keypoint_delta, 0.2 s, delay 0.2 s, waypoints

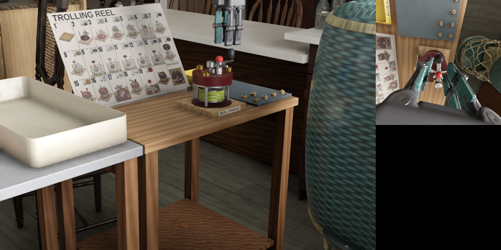R 115 268 1539, -1 100 0, 56 1 -83, 34. Camera 473, 0 33 95, 100 -1 0

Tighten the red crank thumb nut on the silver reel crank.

R511505513490500491511500509
